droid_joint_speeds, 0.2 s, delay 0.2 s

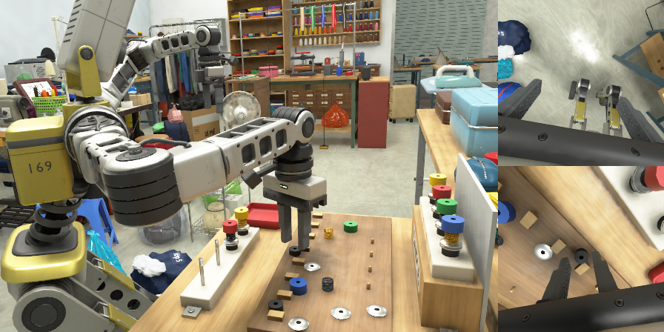R joints 96 87 -90 113 -87 95 7, 352 -408 40, 0 0 -100, -33 94 0, 32. L joints 135 44 -110 100 123 -97 52, 404 199 212, 0 0 -100, 0 -100 0, 110. Torso joints 284. Base. Camera 32 -1014 377, 35 89 -27, 92 -38 -6

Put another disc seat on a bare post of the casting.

[-0.04, 0.00, -0.03, 0.00, -0.03, -0.06, 0.00, 0.71, 0.00, 0.00, 0.00, 0.00, 0.00, 0.00, 0.00, 0.00, 0.000, 0.000, 0.000, 0.00]
